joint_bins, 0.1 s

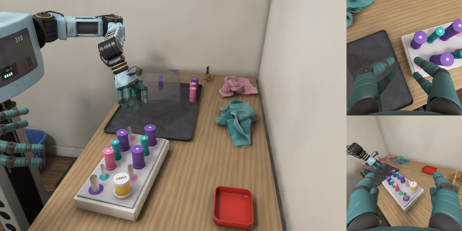R joints -10 41 44 121 -70 78 -122, 426 -320 323, 60 76 -26, 74 -65 -17, 112, tips 19 -66 131, 19 66 131, -19 66 131, -19 -66 131. L joints 80 50 -85 121 -120 75 -34, 492 120 164, 44 -14 -89, -30 -96 0, 38, tips 19 27 131, 19 -27 131, -19 -27 131, -19 27 131. Torso joints 701. Base. Camera 864 -713 682, -23 82 -53, 96 27 -1

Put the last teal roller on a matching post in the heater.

128 128 128 128 128 128 128 255 128 128 128 128 128 128 128 128 128 128 128 128 124 149 129 140 124 126 134 87 128 128 128 128 128 128 128 128 128 128 128 128 128 128 128 128
